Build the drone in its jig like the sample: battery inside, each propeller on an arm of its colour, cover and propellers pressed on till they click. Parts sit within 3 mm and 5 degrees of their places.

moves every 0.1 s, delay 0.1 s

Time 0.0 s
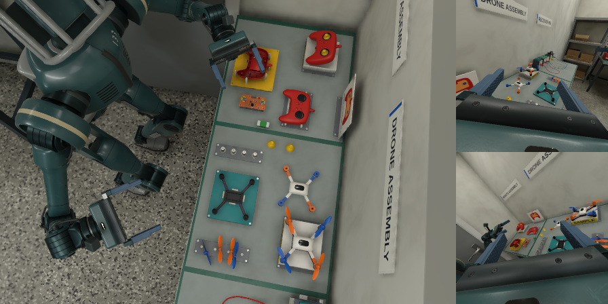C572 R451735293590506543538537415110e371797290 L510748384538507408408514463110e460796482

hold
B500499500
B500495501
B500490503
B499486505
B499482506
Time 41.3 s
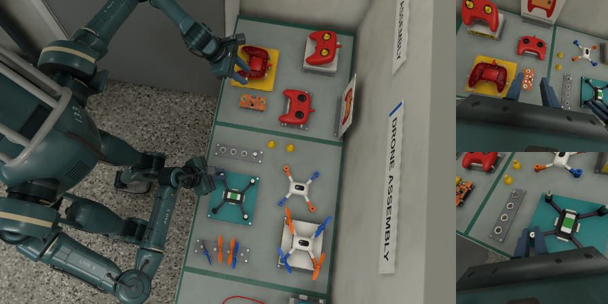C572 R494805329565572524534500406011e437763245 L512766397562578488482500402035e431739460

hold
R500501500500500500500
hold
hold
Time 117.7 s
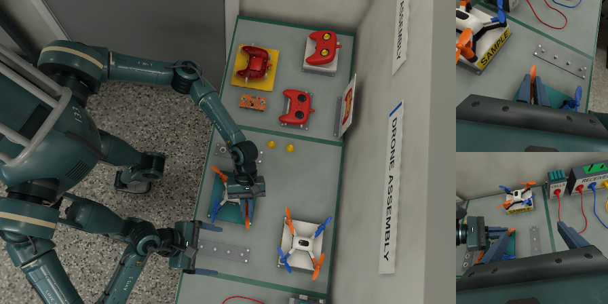C572 R491765267574567492489500401099e411761216 L513801295506568427400500492008e465765395

L500508500
L500510500
L499510500
hold
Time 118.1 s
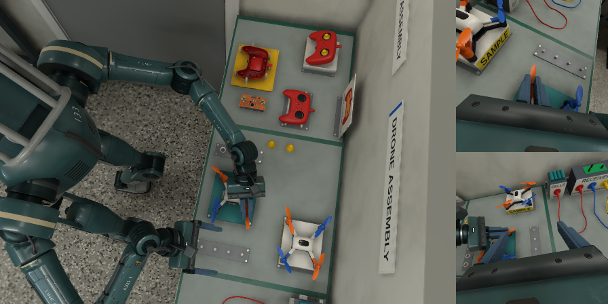C572 R490765267574567492489500401099e411761216 L513802294506567426400500492008e465766395

L500510500501500501500
L500509500
L500506500
L500502500
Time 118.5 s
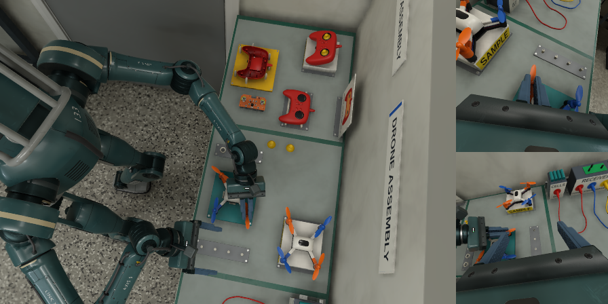C572 R490765267574567492489500401099e411762216 L513801294506567426400500492008e465766395

L500499500
L500496500
hold
L500498500
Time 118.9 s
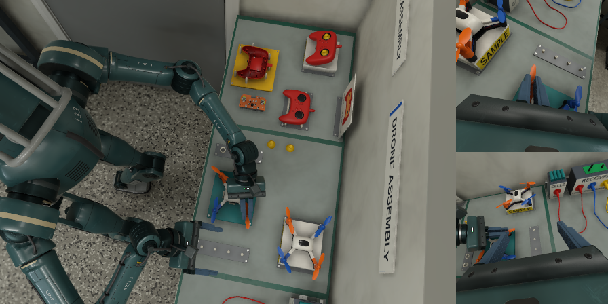C572 R491765267574567492489500401099e411762216 L513801294506568427400500492008e466765395

L500499500
hold
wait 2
L500498500
L500497500
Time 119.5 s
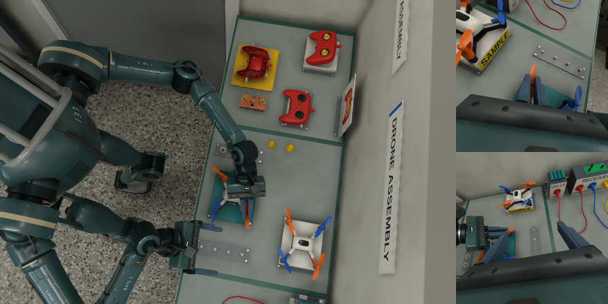C572 R491765267574567492489500401099e411761216 L513800294506568427400500492008e466765395

hold
hold
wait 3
L500504500
L500507500500500500518
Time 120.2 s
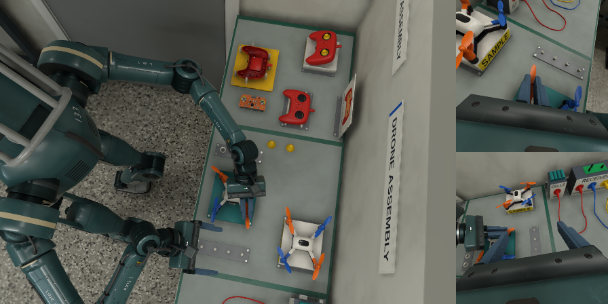C572 R491765267574567492489500401099e411761216 L513799294506568427400500492008e466764396

hold
hold
hold
hold
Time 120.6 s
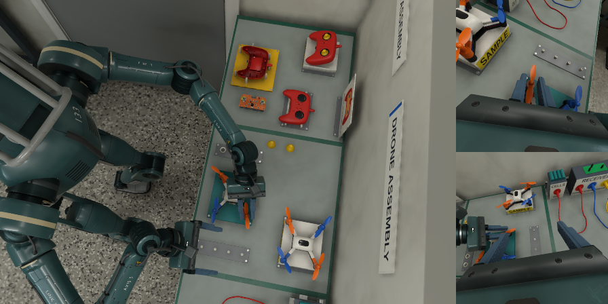C572 R491765267574567492489500401099e411761216 L513801294506568427400500492026e465765395

hold
L499492501500499500500
L498484504500498500500
R500500500 L493483512501493500503
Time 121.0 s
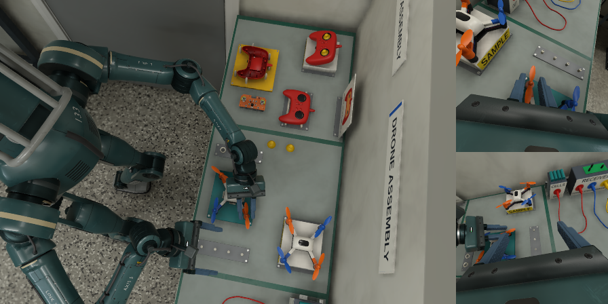C572 R491765267574567492489500401099e411761216 L513799295506568427400500491026e466765396

L488487520501487500500
L485491525501484501500
L484495526501484501500
L484497526501484501500
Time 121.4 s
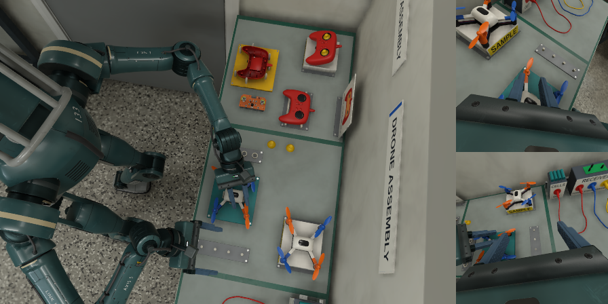C572 R491765267574567492489500401099e411762216 L507793304520569430404500472029e465761408

L484497526501483501500
L485497527502483501500
L485497527502483501500
L484498526501483501500e493498518
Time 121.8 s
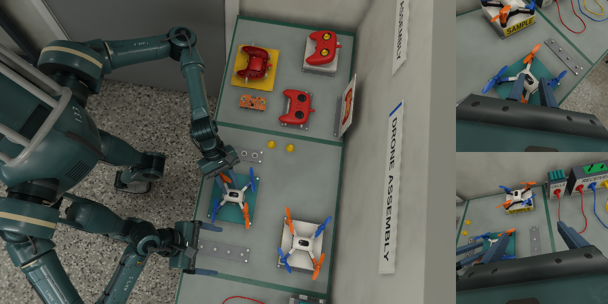C572 R491765267574567492489500401099e411762216 L500792316537570439414500448029e462759421

L484499526501484501500
L485499525501485501500
L487500523501486501500
L490501517501489501500
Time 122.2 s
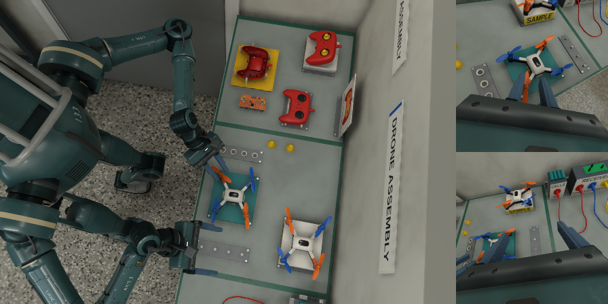C572 R491765267574567492489500401099e411762216 L493791327549571450429500429029e458759428

L494501511501493501500
L497501505
hold
L500501500500500500500
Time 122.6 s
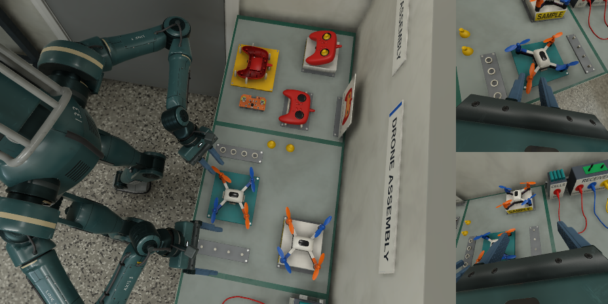C572 R491765267574567492489500401099e411762216 L490792331553572455436500423029e457760430

hold
hold
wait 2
L504505496
L508511493
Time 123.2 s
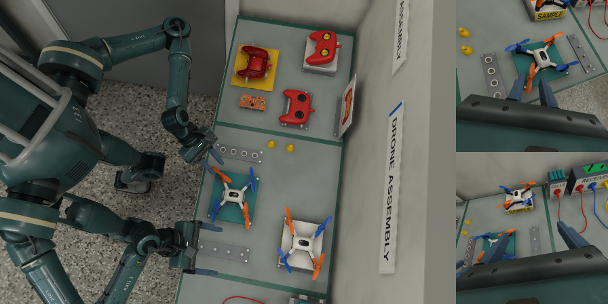C572 R491765267574567492489500401099e411762216 L490792331553572455436500423029e457760430

L509514492
L508514493
L504514496
L501513498
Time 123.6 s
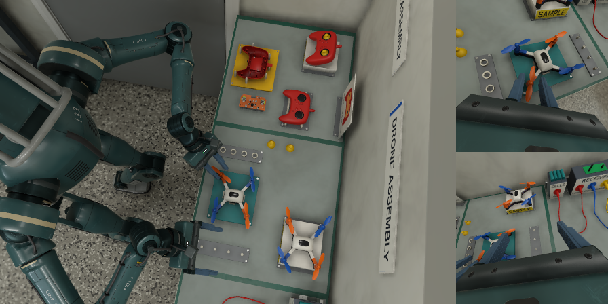C572 R491765267574567492489500401099e411762216 L494798328553572455436500423029e458763427

L500508500
hold
hold
hold
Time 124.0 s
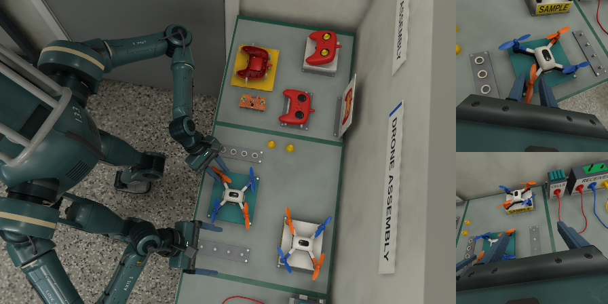C572 R491765267574567492489500401099e411762216 L494801328553572455436500423029e457765427

L500500500500500500471
hold
hold
hold
hold
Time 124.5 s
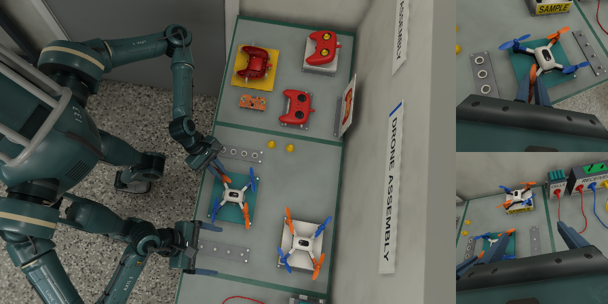C572 R491765267574567492489500401099e411762216 L494801328553572455436500423009e457765427

hold
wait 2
L500503500
L500506500
L500508500
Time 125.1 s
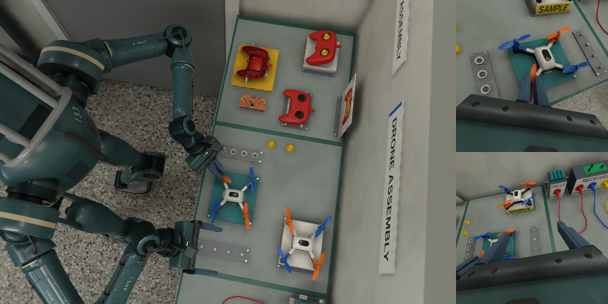C572 R491765267574567492489500401099e411762216 L494801328553572455436500423008e457765427

L500510500
L500510500
hold
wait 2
L500506501
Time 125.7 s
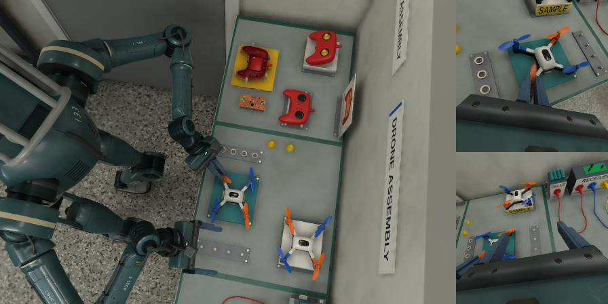C572 R490765267574567492489500401099e411762216 L494802328554571455436500423008e456766427

L500502501
L500499500
L500496500
hold
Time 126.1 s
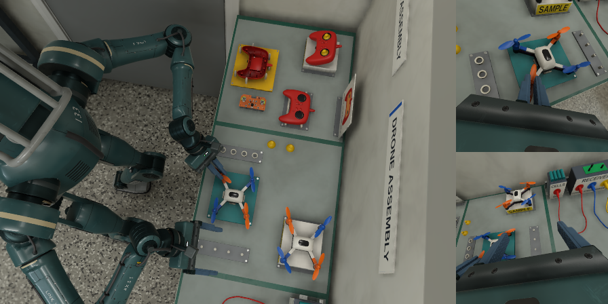C572 R491765267574567492489500401099e411762216 L494802328553572455436500423008e457766427

L500498500
hold
hold
hold
L500502500e501497500
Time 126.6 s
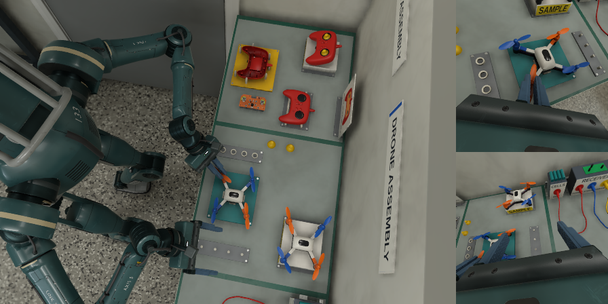C572 R491765267574567492489500401099e411762216 L494801328553572455436500423008e457765427

L500504500500500500518
hold
hold
hold
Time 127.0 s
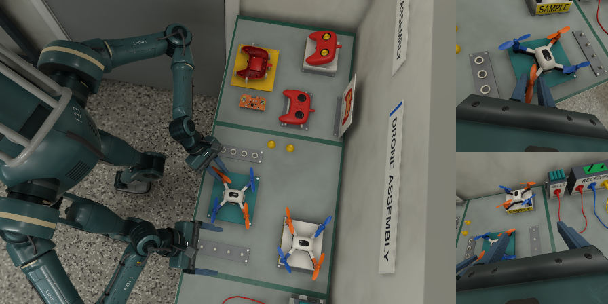C572 R491765267574567492489500401099e411762216 L494801328553572455436500423026e457765427

hold
hold
L501492501500500500534
L501482503
L502473510
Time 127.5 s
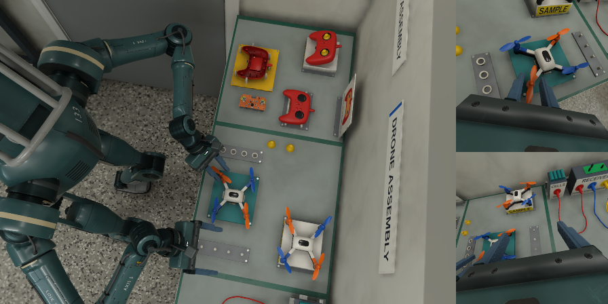C572 R491765267574567492489500401099e411762216 L495799328553572455436500423036e457764427

L504469518
L505469522
L504472521
L503479516
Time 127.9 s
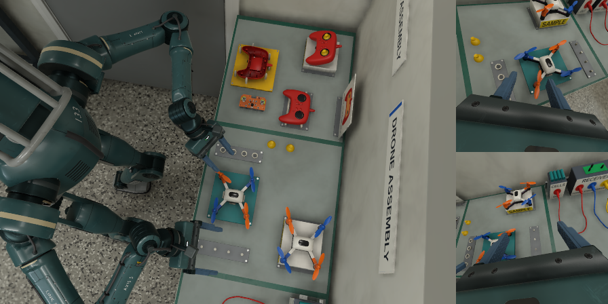C572 R491765267574567492489500401099e411762216 L496786336553572455436499423060e456757433

L503487511
L501494506
hold
hold
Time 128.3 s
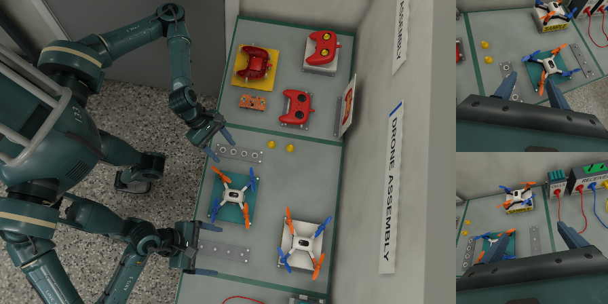C572 R491765267574567492489500401099e411762216 L496781340553572455436499423060e454754438

hold
hold
hold
hold
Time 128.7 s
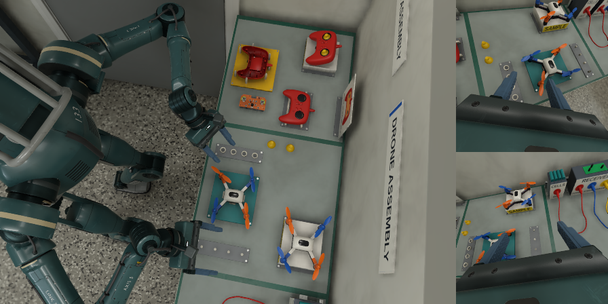C572 R491765267574567492489500401099e411762216 L496781340553572455436499423060e454753438

hold
hold
hold
hold
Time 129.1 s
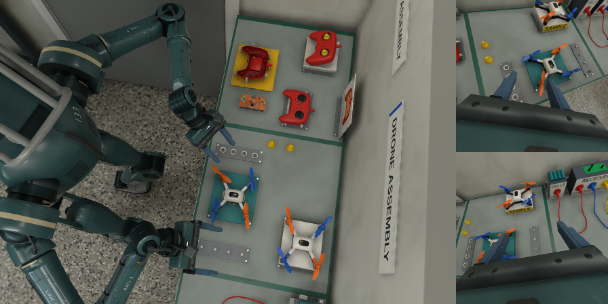C572 R491765267574567492489500401099e411762216 L496781340553572455436499423060e454754438

done
